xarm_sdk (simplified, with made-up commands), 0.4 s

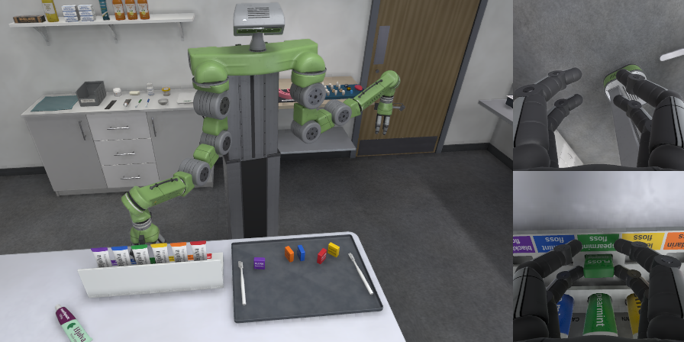R 415 -508 58, -2 0 -100, 18 98 -1, 37, tips 19 -26 147, 18 26 147, -18 26 147, -18 -26 146. L -15 647 187, 0 0 -100, 86 -51 0, 40, tips 18 28 147, 18 -28 147, -18 -28 146, -18 28 147. Base. Camera 1390 -365 1005, -81 21 -55, 26 97 -1
right.set_servo_cartesian([415.4, -507.9, 57.6, -179.7, -0.8, 169.4])
right.set_gripper_position(247)
right.move_thumb(18.8, -26.3, 146.7)
right.move_index(18.4, 26.3, 146.5)
right.move_middle(-18.4, 26.3, 146.7)
right.move_ring(-18.4, -26.5, 146.4)
left.set_servo_cartesian([-15.0, 647.5, 187.3, 179.9, 0.0, 59.6])
left.set_gripper_position(268)
left.move_thumb(18.2, 27.9, 146.5)
left.move_index(18.4, -27.8, 146.7)
left.move_middle(-18.4, -28.0, 146.4)
left.move_ring(-18.4, 28.0, 146.5)
base.move(0.0, 0.0, 0.0)

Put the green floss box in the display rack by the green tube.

right.set_servo_cartesian([415.5, -508.3, 54.3, -179.6, -0.8, 169.4])
right.set_gripper_position(302)
right.move_thumb(18.8, -30.6, 146.7)
right.move_index(18.4, 29.8, 146.5)
right.move_middle(-18.4, 28.3, 145.2)
right.move_ring(-18.4, -27.5, 146.4)
left.set_servo_cartesian([-15.1, 647.3, 187.4, 179.8, 0.0, 59.6])
left.set_gripper_position(270)
left.move_thumb(17.9, 28.2, 146.4)
left.move_index(18.4, -27.7, 146.6)
left.move_middle(-18.4, -27.8, 146.3)
left.move_ring(-18.4, 27.9, 146.5)
base.move(-0.1, -0.2, 0.0)
